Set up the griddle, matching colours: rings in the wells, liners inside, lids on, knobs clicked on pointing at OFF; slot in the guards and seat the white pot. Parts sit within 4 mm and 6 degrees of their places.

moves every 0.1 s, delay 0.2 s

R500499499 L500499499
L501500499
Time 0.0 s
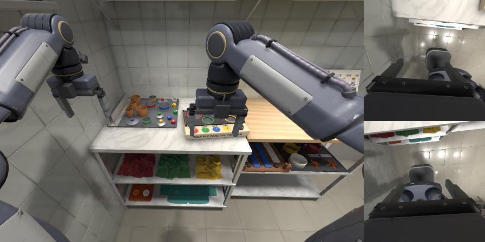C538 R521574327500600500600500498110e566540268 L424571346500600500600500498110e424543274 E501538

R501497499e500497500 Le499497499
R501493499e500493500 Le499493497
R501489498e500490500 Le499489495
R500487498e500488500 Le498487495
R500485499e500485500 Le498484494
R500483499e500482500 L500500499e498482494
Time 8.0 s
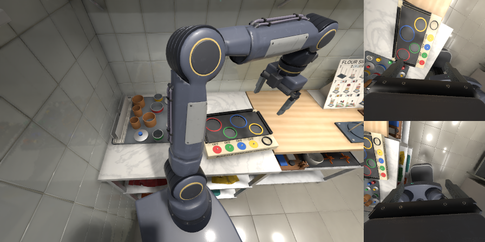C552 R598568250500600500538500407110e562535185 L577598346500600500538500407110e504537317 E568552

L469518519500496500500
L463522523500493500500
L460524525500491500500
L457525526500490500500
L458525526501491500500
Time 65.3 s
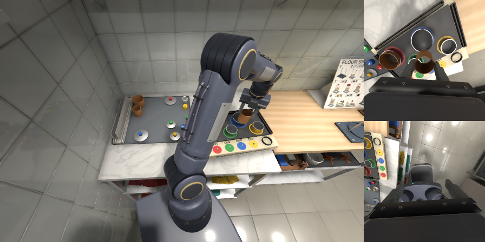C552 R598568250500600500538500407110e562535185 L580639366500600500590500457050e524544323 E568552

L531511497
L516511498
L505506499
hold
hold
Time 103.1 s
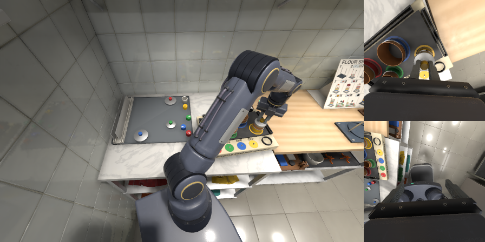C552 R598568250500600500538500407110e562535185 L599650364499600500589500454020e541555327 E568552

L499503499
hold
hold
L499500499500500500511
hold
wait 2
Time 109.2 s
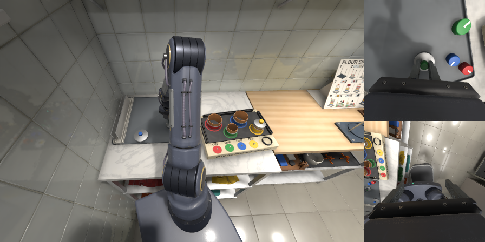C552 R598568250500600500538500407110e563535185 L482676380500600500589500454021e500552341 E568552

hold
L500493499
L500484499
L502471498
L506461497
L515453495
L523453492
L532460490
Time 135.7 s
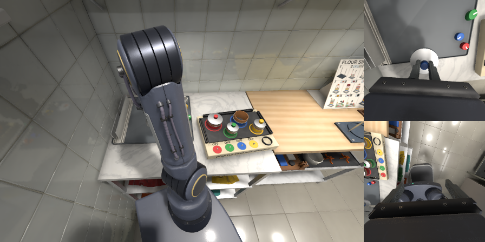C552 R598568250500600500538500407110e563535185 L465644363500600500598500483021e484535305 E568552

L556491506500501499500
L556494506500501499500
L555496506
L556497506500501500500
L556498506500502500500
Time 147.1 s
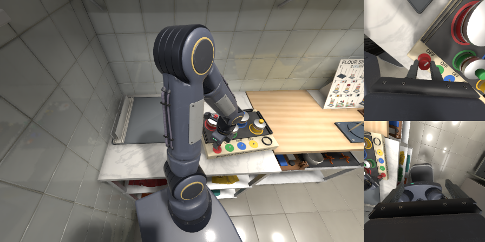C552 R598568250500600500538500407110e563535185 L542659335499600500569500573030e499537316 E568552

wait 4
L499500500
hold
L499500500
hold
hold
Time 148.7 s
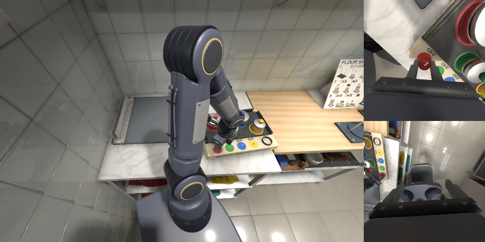C552 R598568250500600500538500407110e563535185 L543662334499600500566501575030e504538318 E568552

L499506499
L500506499
L500505499
L499505500
L499505500
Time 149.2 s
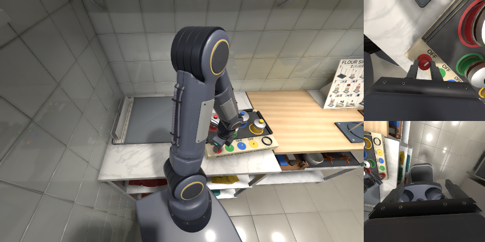C552 R598568250500600500538500407110e563535185 L542665334499600500566501575030e507538319 E568552

L499499499
hold
hold
hold
hold
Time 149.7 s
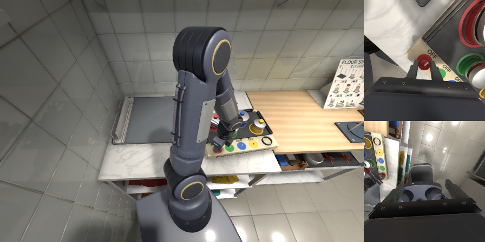C552 R598568250500600500538500407110e563535185 L543666334499600500566501575030e508539319 E568552

hold
L500504500
L499508500
L499511500
L499514500
L499514500500500500500
L499511500
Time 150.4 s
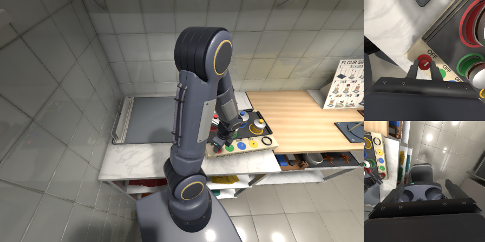C552 R598568250500600500538500407110e563535186 L543666334499600500566500575030e509539320 E568552

L499504500
L499497500
L499496500
hold
hold
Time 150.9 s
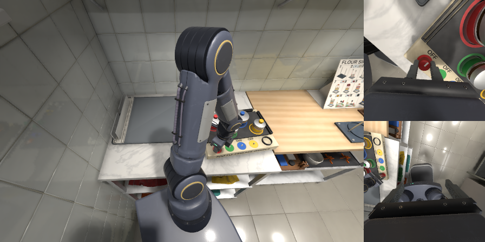C552 R598568250500600500538500407110e563535185 L542667334499600500566500575030e509539320 E568552

hold
L499499499500500500500
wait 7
L499499499500500500511
hold
hold
hold
hold
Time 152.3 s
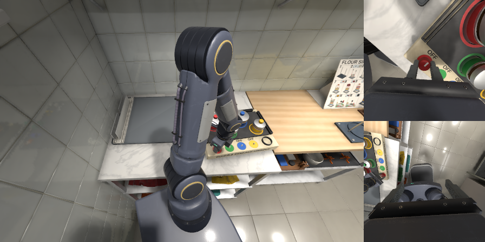C552 R598568250500600500538500407110e562535185 L542667334500600500566500575030e509539319 E568552

hold
hold
L500495500
L500488500
L494479505500499500503
L486471512500498500500
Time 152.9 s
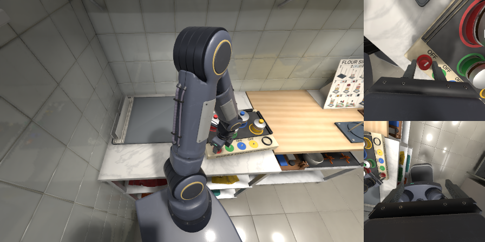C552 R598568250500600500538500407110e562535185 L542665334500600500566500575041e508539319 E568552

L475474522500494500500
L466484531500489500500
L460493538500485500500
L459498540500484500500
L457500541501484500500
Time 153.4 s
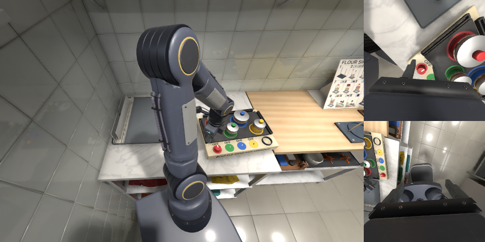C552 R598568250500600500538500407110e563535185 L532655344500600500557500582044e492536314 E568552

L458502539501485500500
L458507539501484500500
L460514538500484501500
L465522533500486501500
L474530525501488500500
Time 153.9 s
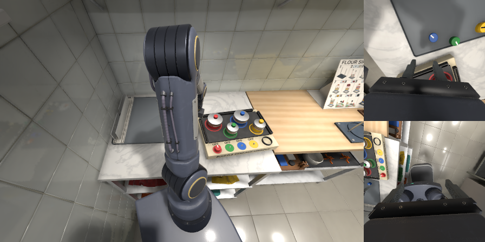C552 R598568250500600500538500407110e563535185 L510657365501600500532500595044e494537316 E568552

L483529515501491500500
L491523506
L498512501501499500500
hold
hold
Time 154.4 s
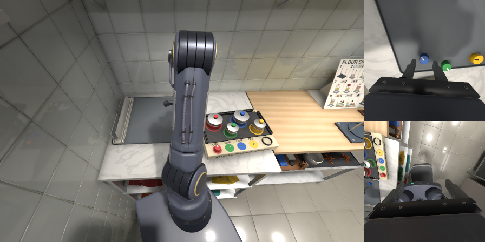C552 R598568250500600500538500407110e563535185 L500670374500600500517500599044e505545331 E568552

hold
hold
L499499498
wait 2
L500500498
L500506498
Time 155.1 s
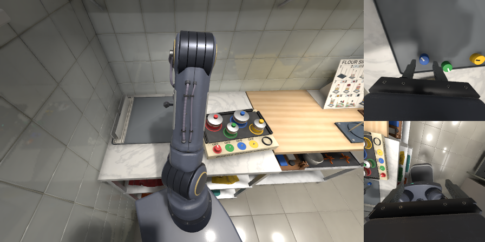C552 R598568250500600500538500407110e563535185 L500670374500600500516500599044e505546332 E568552

L500513499
L499517500
L500515499
L500509499
hold
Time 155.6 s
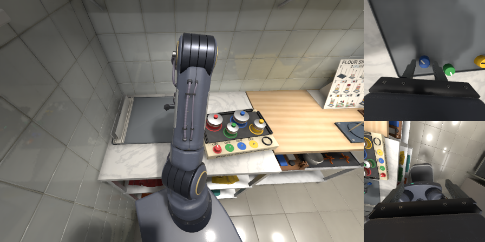C552 R598568250500600500538500407110e563535185 L500676374500600500516500599044e506548336 E568552

L499499499
L499499499500500500482
L499499499
hold
hold
hold
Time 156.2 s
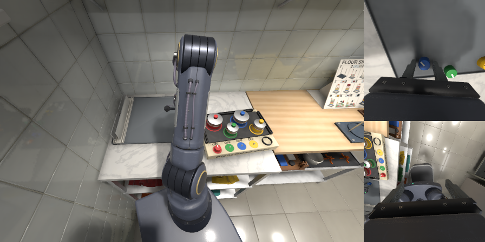C552 R598568250500600500538500407110e563535185 L500678374500600500516500599044e507550338 E568552

hold
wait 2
L499492499500500500490
L500484499
L502470498
L505460496500502500500
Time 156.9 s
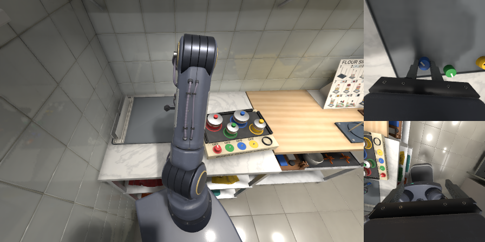C552 R598568250500600500538500407110e563535185 L500676374500600500516500599031e507549337 E568552

L513452492500509500500
L520454488500518500500
L528459485500526500500
L534466482500531500500
L540474480500534500500
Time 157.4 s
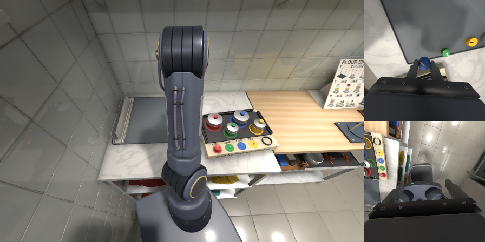C552 R598568250500600500538500407110e563535185 L507655371500600501533500594030e499539321 E568552

L543481478500535500500
L546487476499535500500
L546492476499534500500
L547496476500534500500
L547498476500534499500
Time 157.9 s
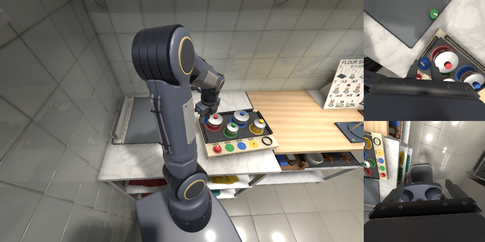C552 R598568250500600500538500407110e563535185 L529644361500600500581500559030e490536313 E568552

L546499476500534499500
L546499477500534500500
L547500476500535500500
L545501477500533500500
L543508478500533499500
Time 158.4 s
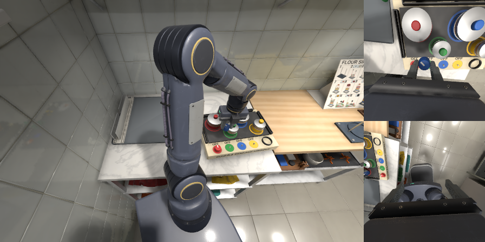C552 R598568250500600500538500407110e563535185 L553644349499600501600501500030e499537316 E568552

L541517479500533499500
L531529484500528500500
L519534490500521500500
L508529495500512499500
L502518498500504499500
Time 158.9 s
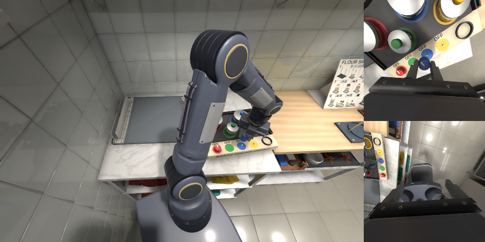C552 R598568250500600500538500407110e562535185 L573653340499600501585501448030e516540320 E568552

L499508499
hold
hold
hold
hold
hold
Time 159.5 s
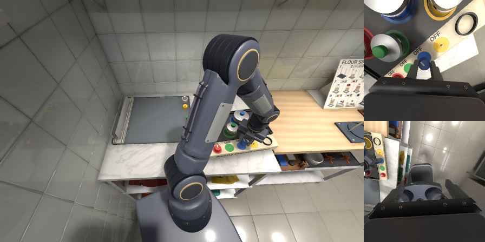C552 R598568250500600500538500407110e562535185 L574660339500600501582500442030e523543322 E568552

L500499500
hold
L499500500
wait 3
L500500499
L500502499
L500505499
L499506500500501500500
L499505499
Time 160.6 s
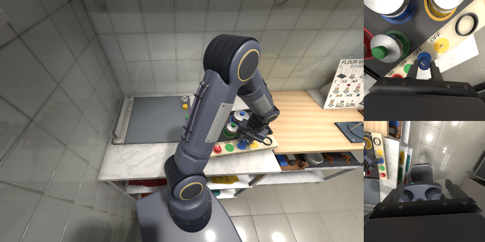C552 R598568250500600500538500407110e562535185 L574660339500600501582500442030e524544322 E568552

L499505499
L499505499
L499505500
L499505499
L499505499
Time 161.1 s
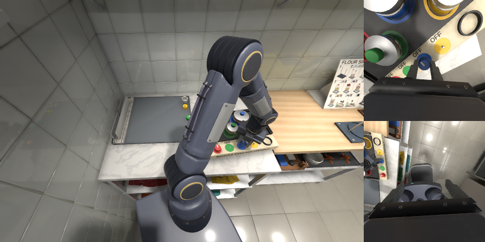C552 R598568250500600500538500407110e562535185 L574664339500600500581500442030e526545323 E568552

L499505499
L499505500
L499499499
hold
hold
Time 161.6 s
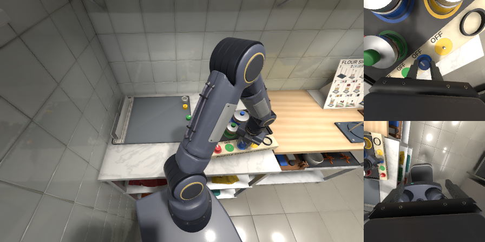C552 R598568250500600500538500407110e562535185 L574666339500600500581500442030e528546324 E568552

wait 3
L500500500
L500503500
L499507500
L499511499
L499514500
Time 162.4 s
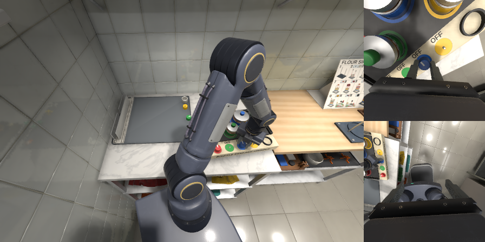C552 R598568250500600500538500407110e563535185 L574666339500600500581500442030e528546324 E568552

hold
hold
L499506499
L499499499
L499497499
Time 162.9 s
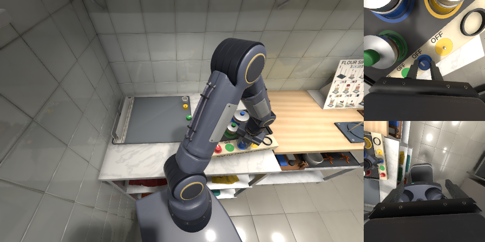C552 R598568250500600500538500407110e563535185 L575666340500600501581500442030e529546325 E568552

hold
hold
L500497499
L499499499
hold
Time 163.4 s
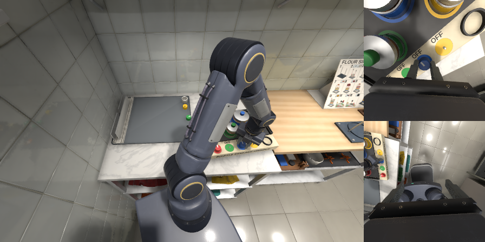C552 R598568250500600500538500407110e562535185 L574666339500600500581500442030e528546324 E568552

hold
hold
L499499499500500500511
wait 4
L499494500
L499487500
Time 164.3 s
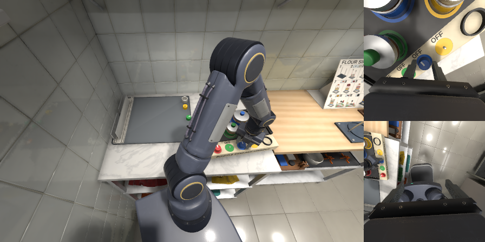C552 R598568250500600500538500407110e562535185 L574666339500600500581500442041e528546324 E568552

L499473501
L497462503500500500503
L489454508500501500500
L480454515500502500500
L469463524500503500500
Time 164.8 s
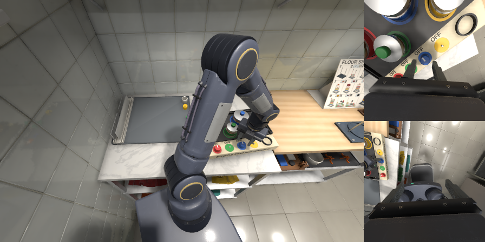C552 R598568250500600500538500407110e562535185 L574657340500600500581500442041e521542322 E568552

L462476530500504500500
L458488533500505500500
L456495534500505501500
L456499535500505501500
L456500535500504500500
